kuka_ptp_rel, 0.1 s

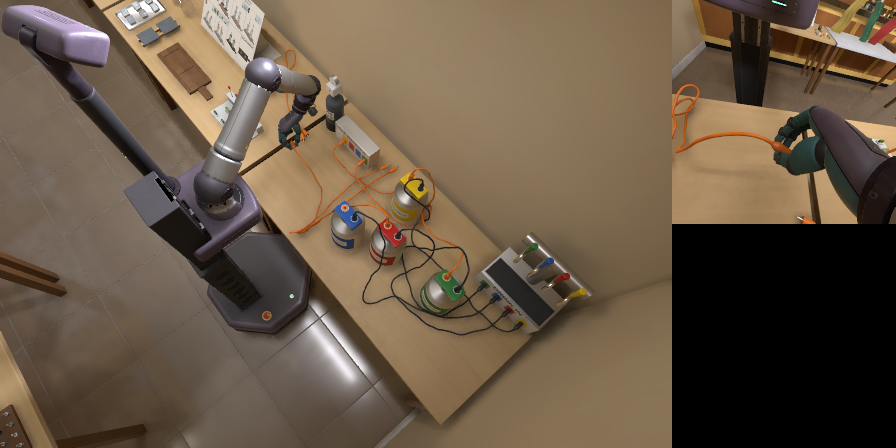R joints -18 59 2 82 6 81 -138, 416 124 952, -12 -34 -93, -95 32 1, 10, tips 15 37 124, 24 61 126, 7 61 125, -10 42 56, -22 41 51. Torso joints 813. Base. Camera 5 -672 2332, 22 29 -93, 78 -63 -1

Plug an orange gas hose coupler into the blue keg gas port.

PTP_REL {A1 -0.75, A2 -0.94, A3 -1.58, A4 2.26, A5 -3.11, A6 0.84, A7 0.20}
GRIP(0.0)
